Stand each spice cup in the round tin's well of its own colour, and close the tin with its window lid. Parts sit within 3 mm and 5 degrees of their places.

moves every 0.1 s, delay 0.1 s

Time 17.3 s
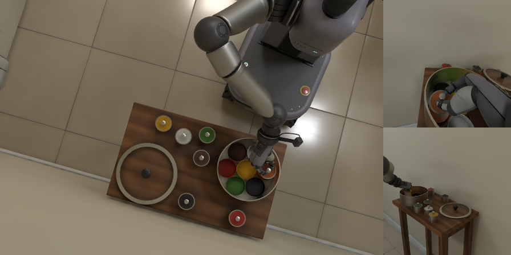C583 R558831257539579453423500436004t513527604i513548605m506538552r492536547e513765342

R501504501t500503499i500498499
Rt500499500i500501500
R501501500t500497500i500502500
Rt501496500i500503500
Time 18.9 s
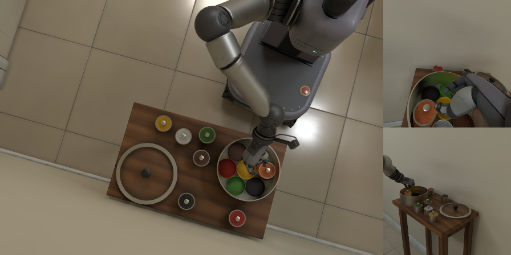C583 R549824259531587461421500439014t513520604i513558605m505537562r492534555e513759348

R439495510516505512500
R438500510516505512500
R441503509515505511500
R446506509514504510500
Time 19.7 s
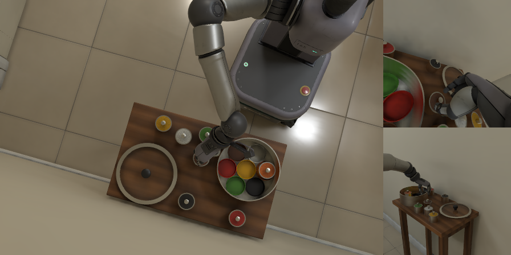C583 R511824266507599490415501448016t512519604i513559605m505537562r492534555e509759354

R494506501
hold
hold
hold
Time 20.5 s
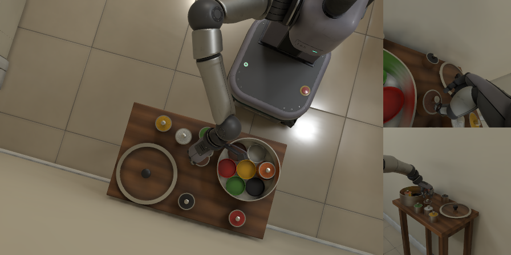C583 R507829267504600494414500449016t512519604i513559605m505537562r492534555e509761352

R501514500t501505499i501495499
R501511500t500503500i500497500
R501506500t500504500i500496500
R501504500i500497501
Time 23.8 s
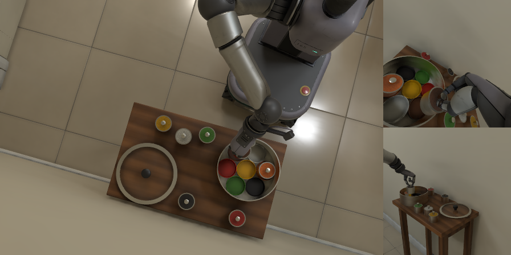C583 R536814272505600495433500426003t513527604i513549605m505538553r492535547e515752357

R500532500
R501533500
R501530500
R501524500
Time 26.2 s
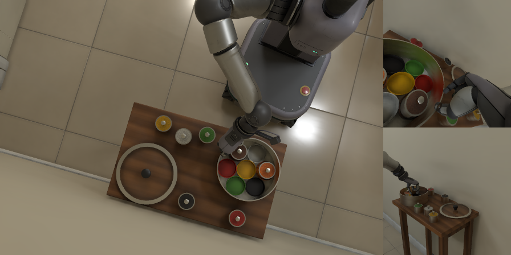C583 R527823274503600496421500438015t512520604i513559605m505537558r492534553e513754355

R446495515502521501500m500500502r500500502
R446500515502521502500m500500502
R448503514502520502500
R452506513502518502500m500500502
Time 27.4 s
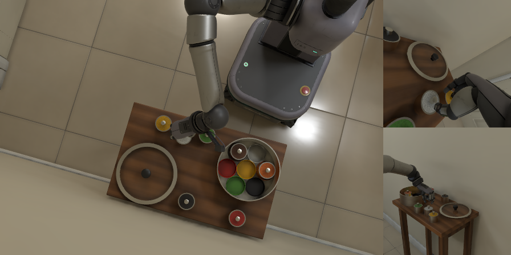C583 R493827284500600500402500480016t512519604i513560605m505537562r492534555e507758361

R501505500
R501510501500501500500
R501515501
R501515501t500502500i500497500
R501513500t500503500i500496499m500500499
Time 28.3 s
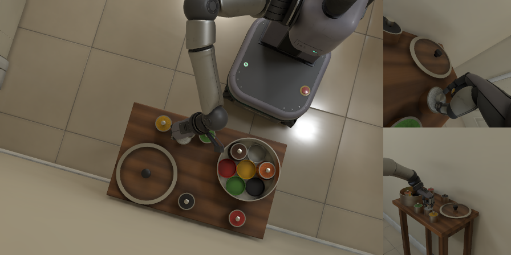C583 R493834284500600500402500481012t513522604i513557605m505536562r492534555e506760358

Rt500503500i500496500
Rt500505500i500496500
Rt500505500i501495500
Rt500505500i501495500
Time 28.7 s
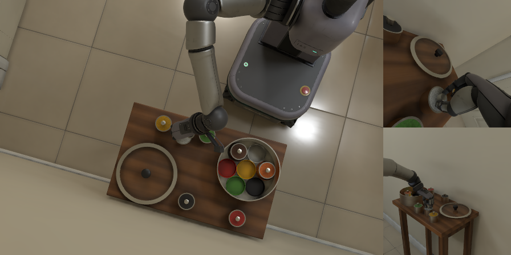C583 R493834284500600500402500481006t513525605i513552605m505536563r492534555e506761358

Rt500502499i500498499
R501495500t501506498i501495498m500500498r500500499
R502486500t501509497i501492497m500500497r500500497
R506474499500502500500
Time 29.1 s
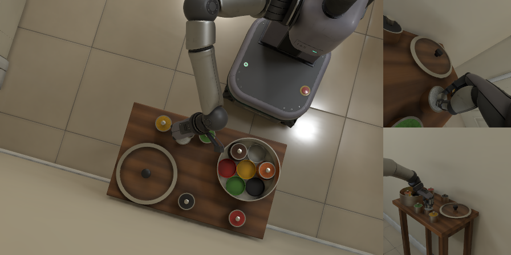C583 R493834284500600500402500481003t513527605i513550605m505537563r492534555e506761358

R512461498500504500500i501491497m500500497
R523455496500507500500t500509497m500500497r500500498
R537453493500509500500r500500498
R549459490500509501500t501509497m500500497r500500498
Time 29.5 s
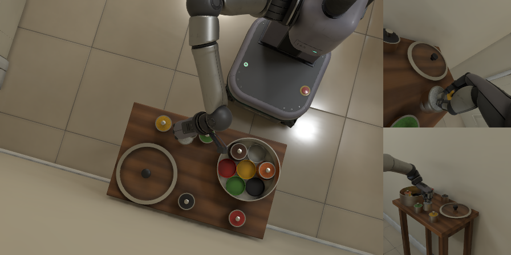C583 R496824283500600500401500485002t513528604i513550605m505537559r492534552e509757359

R558466488500509501500
R563474487500509500500m500500497r500500498
R566480487500510500500
R568487487500510500500
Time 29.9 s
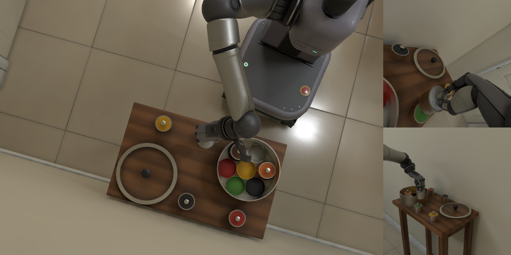C583 R513812279500600500400500495002t513529604i513550605m505537556r492534550e519750353

R569492486500510500500m500501498r500501498
R566497487500509500500
R560501488500508500500
R551504490500507500500
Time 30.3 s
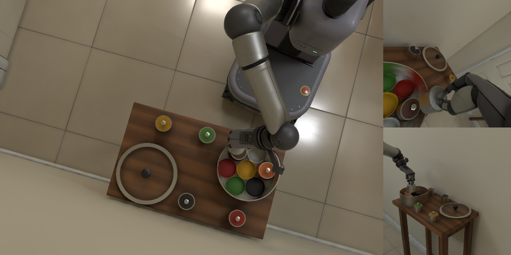C583 R535808274499600500400499507002t513529604i513550605m505538553r492535548e532748342

R540507492500506499500r500501499
R528507495
R517507497500503500500
R509505499
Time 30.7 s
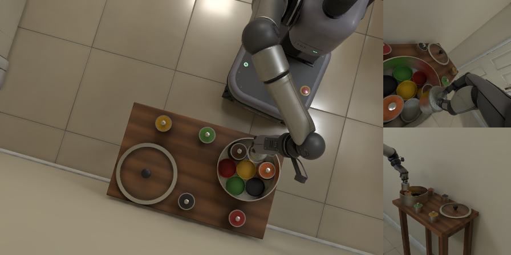C583 R550810271500600500401500514002t513529604i513550605m505538553r492536547e542750335

hold
hold
hold
hold
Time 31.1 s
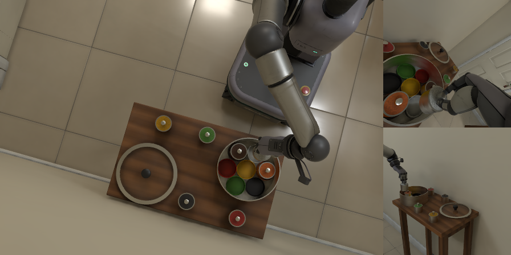C583 R552812271499600500401499516002t513529604i513550605m505538553r492536547e543751333

hold
hold
R500500501
hold
hold
R500499501
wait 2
R501505501
R501512502
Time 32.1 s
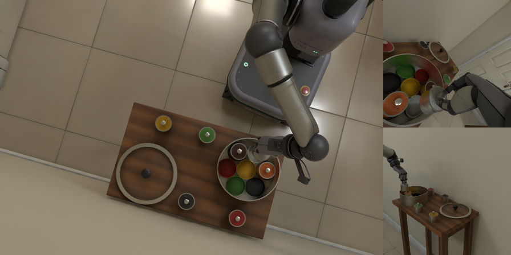C583 R552812271499600500401499516002t513529604i513550605m505538553r492536547e543751333

R501521502
R501528501
R501532500499500500500
R501533501
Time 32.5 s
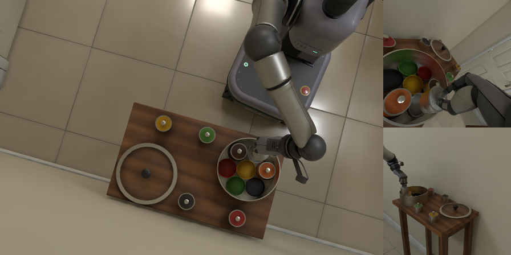C583 R552819271499600500401499516002t513529604i513550605m505538553r492536547e543752332

R501529501
R501524501
R501518500
R501513500
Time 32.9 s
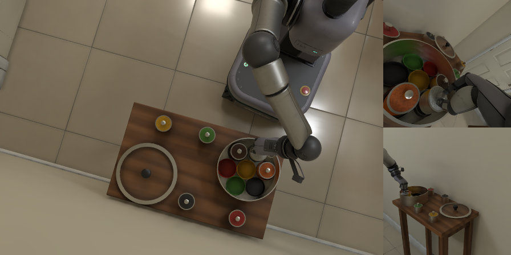C583 R552829271499600499401500516002t513529604i513550605m505538553r492536547e542756329

R501509501
R501506501t500506499i501493498
R500504501t500502499i500498499
R500503500t500499500i500501500
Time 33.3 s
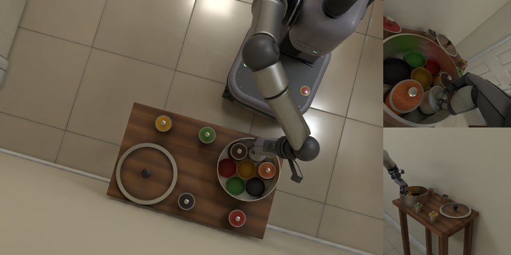C583 R552832271499600499401500516003t513528604i513550605m505538553r492536547e542757328

Rt500498500i500502500
Rt500497500i500503500
Rt500496500i499504500
Rm500500501r500500501
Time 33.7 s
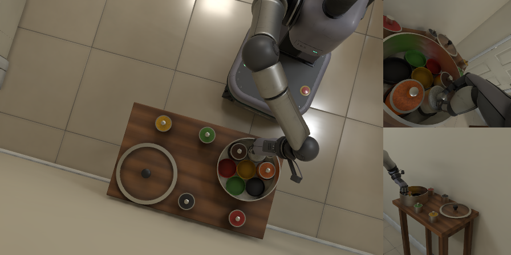C583 R552833271499600499401500516007t513526604i513552605m505538553r492536547e542757327

Ri500503500m500498503r500499504
Ri500502500m500499503r500499505
R501494501t500499500m500499506
R500486501499500501500m500500504r500499505
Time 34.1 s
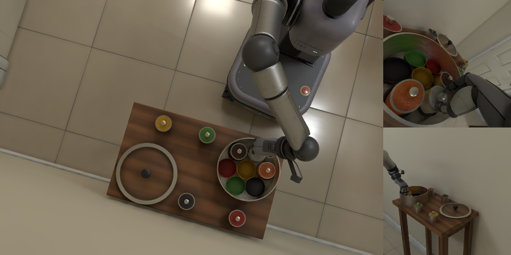C583 R552833271499600499401500516010t513523604i513556605m506537556r492535551e542757327

R493476503496500501500
R481469507492499501500m500500502
R466468512489499501500t500496500i500503500
R452473517487499502500m500500502r500500501
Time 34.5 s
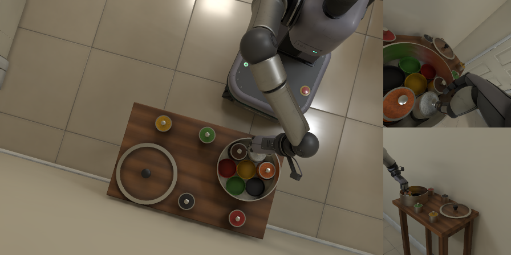C583 R548826272498600494401499515011t512522604i513557605m506536560r492534555e540754331

R442480520486500502500m500500502
R437487522485500502500e461487550
R435493523485500502500e461492551
R435497523485499502500
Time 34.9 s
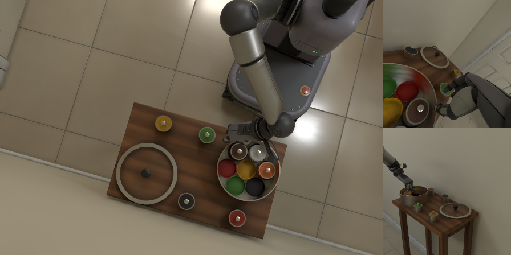C583 R529819278496597477401500515016t512519604i513560605m506536562r492534556e528748346

R435501523485499502500
R435504522485500502500
R435506522485500502500
R435508522484500502500
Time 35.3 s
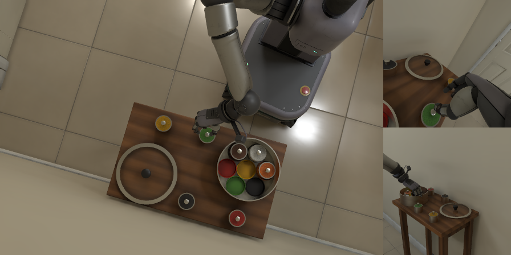C583 R507819285494592461401500514016t512519604i513560605m506536562r492534556e515748364

R439510521485499502500
R445512519486499502500
R455513515489500502500
R465513512491500502500
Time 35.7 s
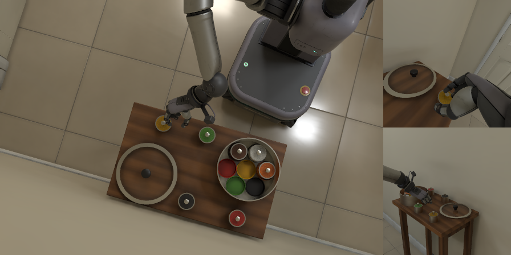C583 R486822292493584445401500513016t512519604i513560605m506536562r492534556e505757380

R475511508494500502500
R485509505496500501500
R492505503
R497503501
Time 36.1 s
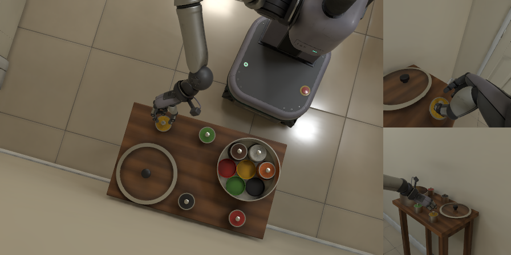C583 R478826295492579440401500513016t512519604i513560605m506536562r492534556e500763387

hold
hold
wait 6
R502505499499500500500
R503510500
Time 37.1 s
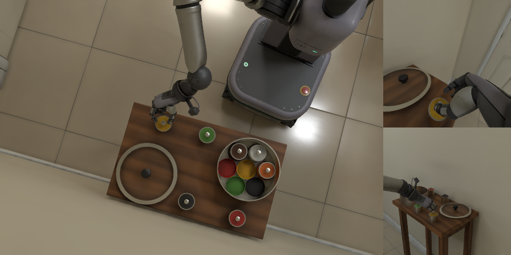C583 R477827295492579439401500513016t512519604i513560605m506536562r492534556e500764388

R503515500
R502516500t500503500i500497500
R501514500t500504499i500496499r500500499
R501510499t500503500i500497500r499500500
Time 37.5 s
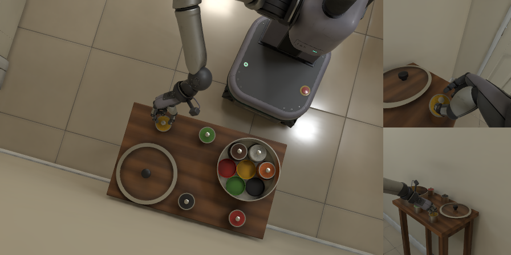C583 R478831295492579439401500513016t512519604i513559605m506536562r492534556e499766387

R501507500t500504500i500496500r499500500
R501504500t500502501r500500501
Rt500503500i500496500r501500500
Rt500504500i500496500
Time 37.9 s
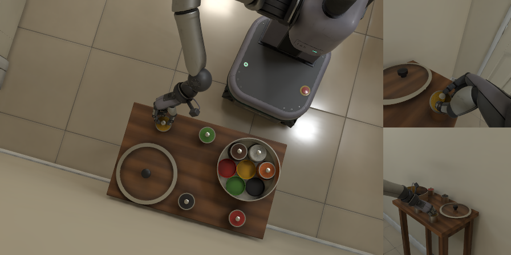C583 R478834295492579439401500513009t513524604i513555605m506536562r491534555e498767385

Rt500504500i500496500
Rt500504500i500495500
Rt500504500i501495500
Rt500502499i500498499
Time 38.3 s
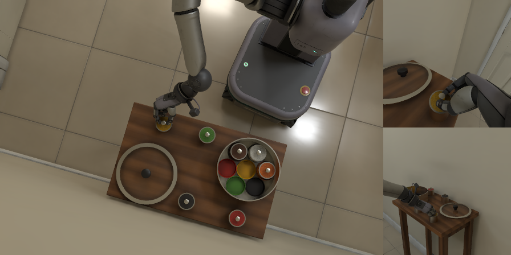C583 R478834295492579439401500513004t513527605i513551606m506536562r492534555e498767385

R501495499t500506498i501494498m500500499r500500499
R502487499t501510496i502490496m500500497r500500497
R508477496499498501500t501510497i501491497
R518469491499496501500i501490497m500500497e508488502
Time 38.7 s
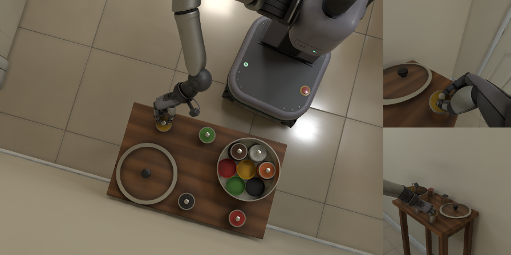C583 R478833295492579439401500513002t512528604i513550605m506536561r492534554e498766386

R531467484500494500500i501491497m500500497r500500498e510484494
R542468477500493500500r500500498
R550472473500492500500m500500497r500500498
R554476470500492500500
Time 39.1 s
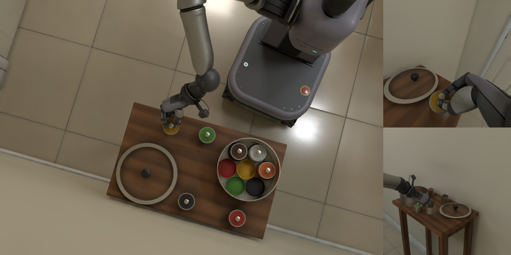C583 R486823290495578438400500508002t512528604i513549605m506536557r492534551e502761384

R557479469500492500500m500500497r500500498
R558482469500492500500
R558485469500491500500r500500498
R558487469500491500500m500501499r500501498
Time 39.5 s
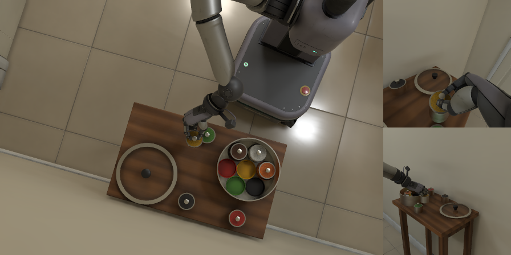C583 R504816280500578438400499499002t512528604i513549605m506536554r492534549e508753374

R559488469500491500500
R559490468500491500500m500501499
R557493470500492500500
R552495472500493500500t502509498r499501499
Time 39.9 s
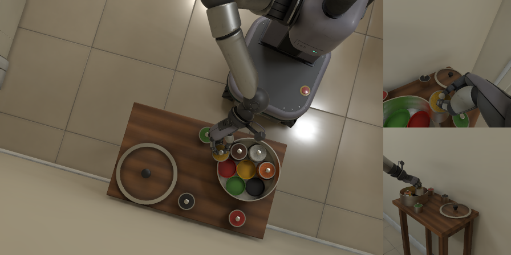C583 R523812269506579438401499489003t512528604i513549605m506537553r492535547e517748362

R545498476500494500500
R536501481500495499500
R525503487500496499500
R516504492500497500500
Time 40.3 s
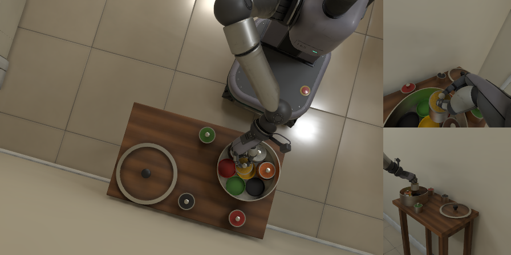C583 R539811260511579439402499482003t513528604i513549605m506538553r491536547e525746351

R508503496499498500500
hold
hold
hold
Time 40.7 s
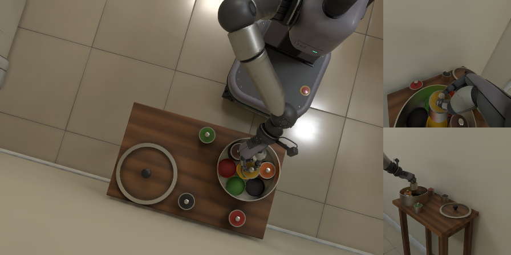C583 R543812258513578439402500479003t513528604i513549605m506538553r491536547e527747348

hold
hold
R501505502
R501511503
R501520502
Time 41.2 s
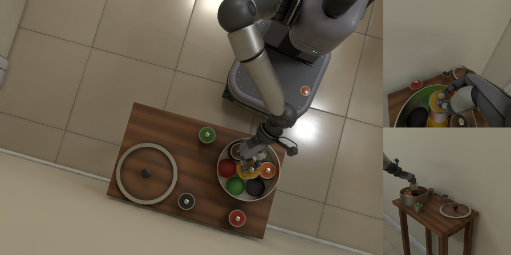C583 R543813258513578439402500479003t513528604i513549605m506538553r491536547e527747348

R501526501
R501531501
R501532501
R501529501
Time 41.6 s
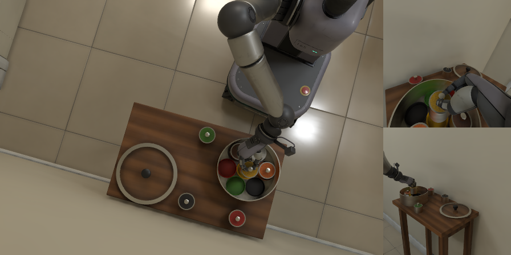C583 R543821259513578439402500479003t513528604i513549605m506538553r491536547e527749345

R501525500
R501519500
R500514500
R500509501
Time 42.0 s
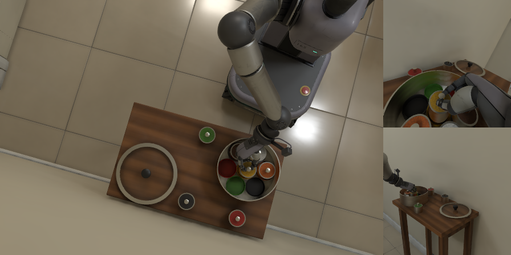C583 R543830259513578439402500479003t513528604i513549605m506538553r491536547e527753340

R501506501t500507498i501494498
R501504501t500502499i500498499
Rt500499500i500501500
R501501500t501498500i500502500
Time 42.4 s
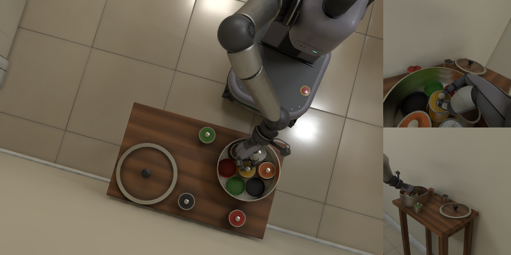C583 R543833259513578439402500479003t513528604i513550605m506538553r491536547e527754339

Rt500497500i499503500
Rt500496500i500504500
Rt500496500i500504500m500499504r500499504
Rt500497500i500503500m500499503r501498505
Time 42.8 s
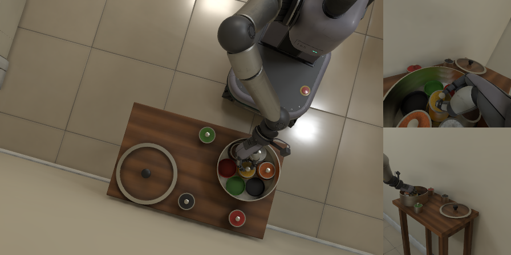C583 R543833259513578439402500479008t513525604i513553605m506538553r491536547e527754339

Rm500498506r501498506
R500495501m499500505r500499505
R500486501r500500504
R495477505500501500500m500501503
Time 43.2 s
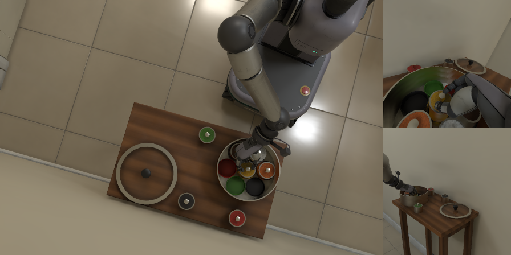C583 R543833259513578439402500479011t513522604i513556605m506536559r492533553e527754339

R487470513500503500500m500500502
R475470523500504500500t500497500i500503500m500500502e482488536
R463476532500505500500e474491544
R455485538500505500500
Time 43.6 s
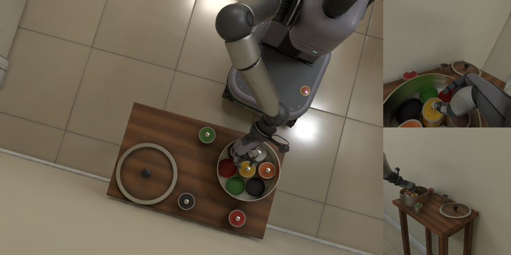C583 R539825262511578439402500481012t513521604i513557605m505536562r492534555e525750346

R452494542500506500500
R454501541500506500500
R458506538500505500500
R465509531500504500500
